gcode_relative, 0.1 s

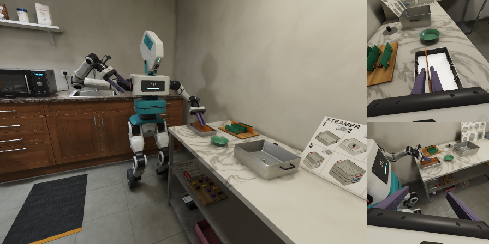R 314 -248 320, 19 73 -66, 89 -41 -20, 128. L 500 303 47, 76 0 -65, -1 -100 -1, 16. Base. Camera 1523 -412 466, -84 44 -31, 45 89 5

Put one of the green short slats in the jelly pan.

T2 G91 G1 X-0.2 Y0.1 Z10.9
